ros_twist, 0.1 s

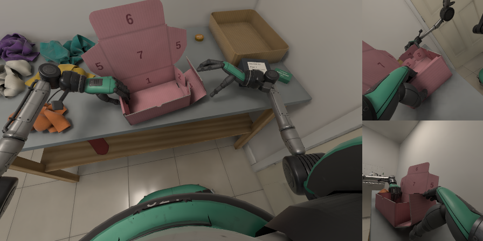R 508 -206 871, 5 84 -54, 62 40 68, 96, tips 15 -9 124, 21 103 125, 4 103 125, -12 104 122, -28 102 104. L 512 126 816, -1 -35 -94, 0 94 -35, 4, tips 16 -41 121, 19 -61 124, 4 -59 124, -12 -57 120, -27 -60 108. Base. Camera 122 -15 1286, 49 -12 -86, -20 -98 2

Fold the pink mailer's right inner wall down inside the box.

right_twist: {linear: {x: -0.030, y: 0.093, z: -0.013}, angular: {x: -0.26, y: -0.92, z: 0.42}}
right_gripper: {position: 0.096}
right_thumb: {thumb_x: 0.000, thumb_y: 0.000, thumb_z: 0.000}
right_index: {index_x: 0.000, index_y: 0.000, index_z: 0.000}
right_middle: {middle_x: 0.000, middle_y: 0.000, middle_z: 0.000}
right_ring: {ring_x: 0.000, ring_y: 0.000, ring_z: 0.000}
right_little: {little_x: 0.000, little_y: 0.000, little_z: 0.000}
left_twist: {linear: {x: 0.000, y: 0.000, z: 0.000}, angular: {x: 0.00, y: 0.00, z: 0.00}}
left_gripper: {position: 0.000}
left_thumb: {thumb_x: -0.008, thumb_y: 0.003, thumb_z: 0.009}
left_index: {index_x: 0.000, index_y: 0.000, index_z: 0.000}
left_middle: {middle_x: 0.000, middle_y: 0.000, middle_z: 0.000}
left_ring: {ring_x: 0.000, ring_y: 0.000, ring_z: 0.000}
left_little: {little_x: 0.000, little_y: 0.000, little_z: 0.000}
cmd_vel: {linear: {x: 0.000, y: 0.000}, angular: {z: 0.00}}
